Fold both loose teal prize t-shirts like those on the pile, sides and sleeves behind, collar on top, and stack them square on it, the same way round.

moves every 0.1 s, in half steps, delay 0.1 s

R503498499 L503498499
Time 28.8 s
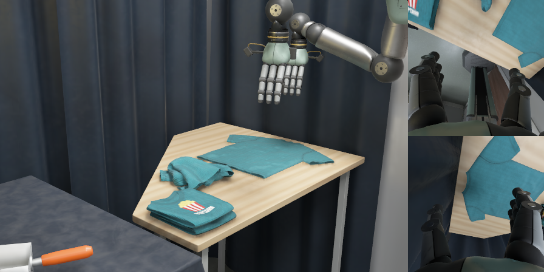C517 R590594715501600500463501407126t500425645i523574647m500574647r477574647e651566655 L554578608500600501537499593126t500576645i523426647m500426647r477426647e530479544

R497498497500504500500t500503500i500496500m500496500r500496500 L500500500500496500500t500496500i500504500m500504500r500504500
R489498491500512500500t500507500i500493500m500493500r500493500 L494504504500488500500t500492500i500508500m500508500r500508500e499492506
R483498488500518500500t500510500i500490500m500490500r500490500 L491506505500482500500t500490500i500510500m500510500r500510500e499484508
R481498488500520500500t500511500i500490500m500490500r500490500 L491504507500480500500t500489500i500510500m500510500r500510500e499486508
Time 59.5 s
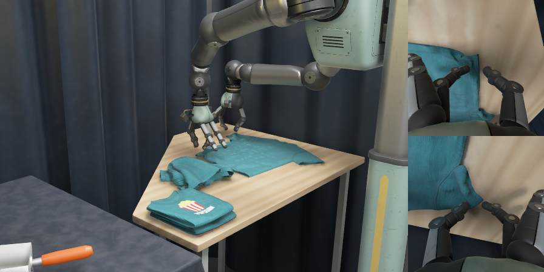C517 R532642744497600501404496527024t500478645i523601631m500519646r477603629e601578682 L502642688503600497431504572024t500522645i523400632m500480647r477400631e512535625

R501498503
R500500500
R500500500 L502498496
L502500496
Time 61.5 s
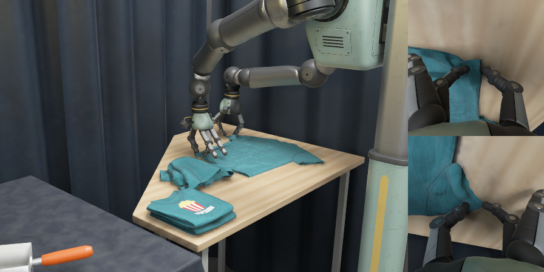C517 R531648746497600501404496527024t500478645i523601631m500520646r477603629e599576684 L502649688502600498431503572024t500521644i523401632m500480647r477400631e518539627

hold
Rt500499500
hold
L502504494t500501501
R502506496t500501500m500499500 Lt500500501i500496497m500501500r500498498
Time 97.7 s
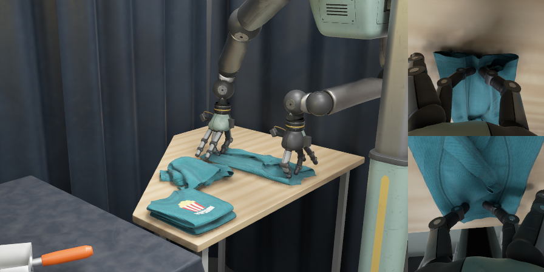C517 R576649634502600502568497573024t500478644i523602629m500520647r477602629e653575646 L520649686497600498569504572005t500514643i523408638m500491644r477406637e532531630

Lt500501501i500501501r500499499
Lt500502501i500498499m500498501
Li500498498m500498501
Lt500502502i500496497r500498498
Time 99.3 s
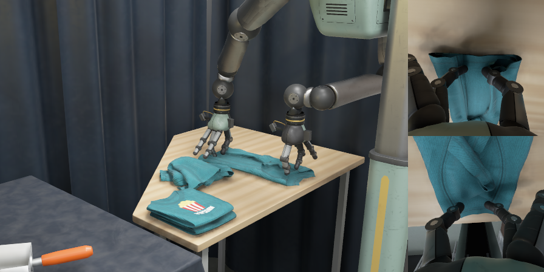C517 R575642634502600501565498576037t500470646i523602629m500524647r477602629e656574655 L519649686497600498569504572029t500522643i523397629m500475646r477400632e532531629

R493480506497486501500 L501486492501494498500t500511502m500500501r500496496
R492486509499484502500t500502499 L498460488503486497500t500504502m500502500r500497497
R492488514499484502500 L493452491504482495500t500492499i500502502m500510498r500499499
R493488517500484500500 L494462493502480494500t500482495i500505504m500520493r500502501
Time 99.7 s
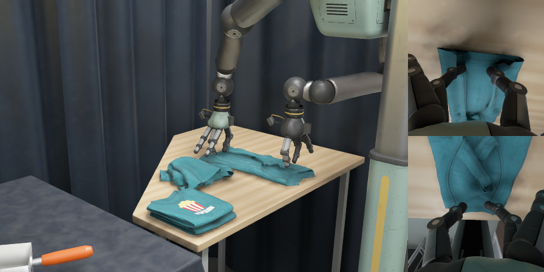C517 R574638637500600500556500583032t500474645i523602629m500524647r477602629e657574656 L519644685499600499564502577038t500530645i523397629m500475647r477400632e520525626

R494488524500484500500 L496476489500480496500t500479493i500508506m500524490r500505504
R495488533500482500500 L493482491500478496500t500503501i500498498m500494502r500497498
R495488537500480500500 L491486490499476493500t500509503r500495496
R493490541502480501500e507500490 L490488489497476492500
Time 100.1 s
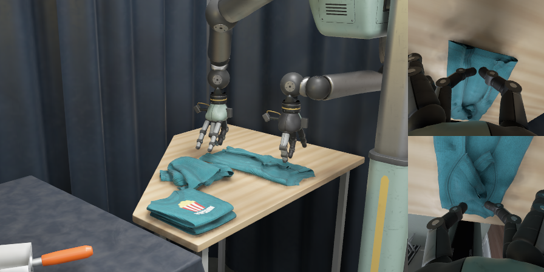C517 R572636643500600500544500590032t500474645i523602629m500524647r477602629e657574656 L517639684503600500550499587011t500517642i523401632m500488643r477405636e514523623

R491490546502478501500 L488490488499474493500
R488490552500478500500 L487490485499472493500r500496496
R488492554500478500500 L485490485498470490500
R488494554500476500500 L485490485498470490500r500497497
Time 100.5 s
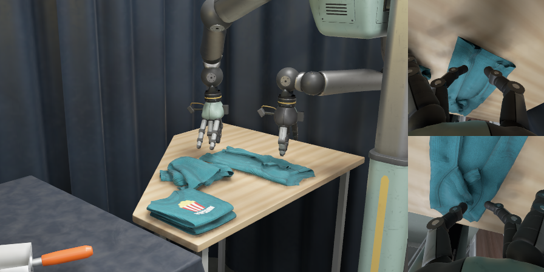C517 R570634654500600500529500596032t500474645i523602629m500524647r477602629e657574653 L514637681509600499531498595031t500525645i523397629m500477647r477400632e511523620

R483494554500476500500 L487492485499468493500r500497498
R480494552502476501500 L487494485499466493500
R474496545502476501500 L487494485498466490500r500497497
R470498539502476501500 L488496488498464490500
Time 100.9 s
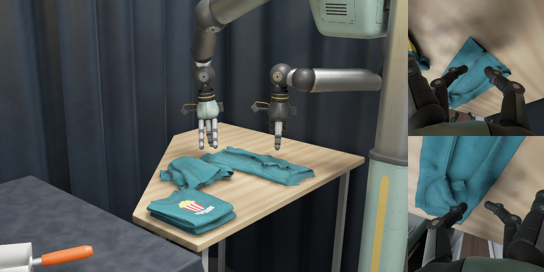C517 R566633666500600500510500599032t500474645i523602629m500524647r477602629e652575651 L511635679516599500506499600031t500525645i523397629m500477647r477399630e507524615

R467500536500478500500 L490498489500464491500
R465500535500480500500 L492500488501464492500
R462502533502480501500 L496500489502464494500
R459504534502480501500 L496500489504466495500
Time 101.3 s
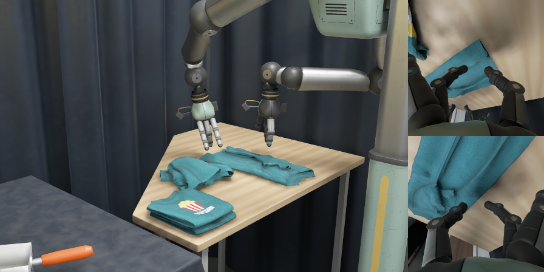C517 R559633674501600499495501600032t500474645i523602629m500524647r477602629e645576650 L509635677521598505481500598031t500525645i523397629m500477647r477398629e504526611

R458504536502480501500 L496502489504466495500
R458504532500482500500 L497502492504466495500
R459506530500484500500 L499502493502468494500
R458506527500484500500 L497504492502470494500
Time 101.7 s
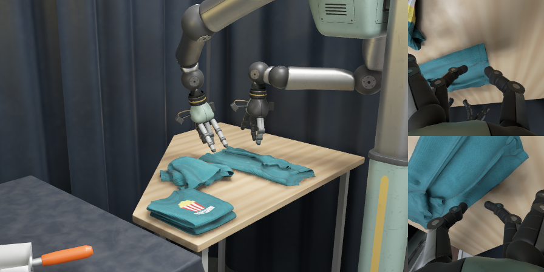C517 R548634683501600500479500598032t500474645i523602629m500524647r477602629e631575653 L507636675523596514453498588031t500525645i523397629m500476647r477397629e498530600

R458506526502484501500 L499504493503472497500
R458506526501486503500 L501504494503474497500
R459508524499486502500 L500504496503474497500
R463508521500486500500 L500506496502476496500
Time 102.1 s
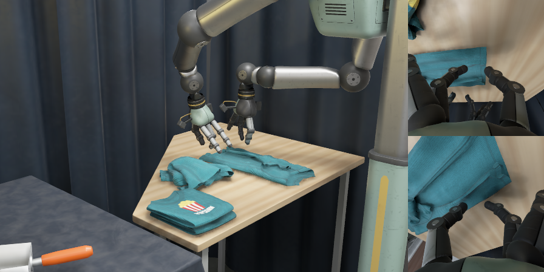C517 R539636689500600500467500595032t500474645i523602629m500524647r477602629e621573656 L506637674522595521435499576031t500525645i523397629m500476647r477397629e497533593

R463506519502488501500 L502506496502478496500
R463506519502488501500 L501506498503480497500
R466508518500490500500 L501504498503480497500
R465508515499490502500 L503504497501480498500
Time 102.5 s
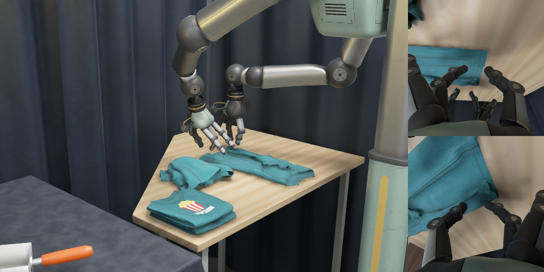C517 R530638693501600500459500591032t500474645i523602629m500524647r477602629e612570659 L506639674521594526423499564031t500525645i523397629m500476647r477397629e496536589

R476504509501492503500 L503504497501488498500
R494500504
hold
hold
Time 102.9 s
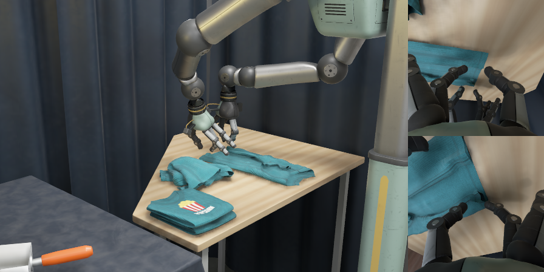C517 R526640695500600500455500589032t500474645i523602629m500524647r477602629e609568660 L506639674520594528419500558031t500525645i523397629m500476647r477397629e497537587

hold
L500498500
R502498501
hold
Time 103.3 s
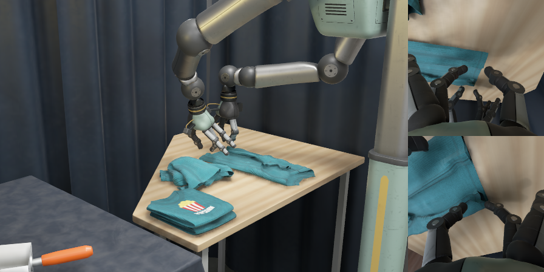C517 R526640695500600500455500589032t500474645i523602629m500524647r477602629e609568660 L506639674520594528419500558031t500525645i523397629m500476647r477397629e497537587

hold
R507502503500496500500 L505504498
R513506506502492501500 L508514497496502498500
R515514505504488502500 L508522497494506498500
R515520505504486502500 L506522501496508498500
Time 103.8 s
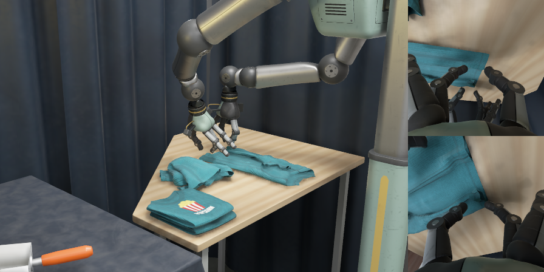C517 R527641696500600501451499587032t500474645i523602629m500524647r477602629e611569661 L507642674521594526419502559031t500525645i523397629m500476647r477397629e498538590

R512524503501488503500 L504524500
R504526500501492503500 L503524499
R503528499502496501500 L502522496
R503526499 L501516498
